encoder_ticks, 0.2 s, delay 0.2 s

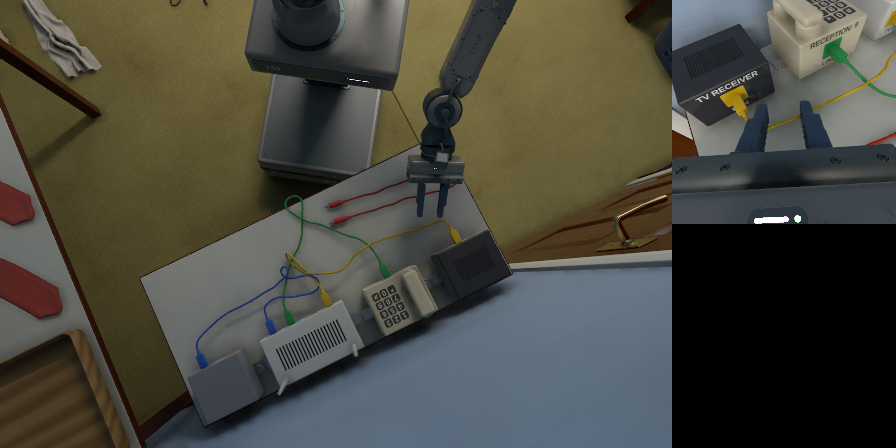R joints -109 68 -65 130 -12 -19 -93, 453 332 941, 83 11 -55, 13 -99 -1, 33. Torso joints 573. Camera 629 155 1938, -12 -2 -99, -15 99 0
803,2823,1304,3531,1917,1827,989,33,573

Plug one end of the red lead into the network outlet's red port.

808,2785,1315,3517,1953,2035,1046,33,573
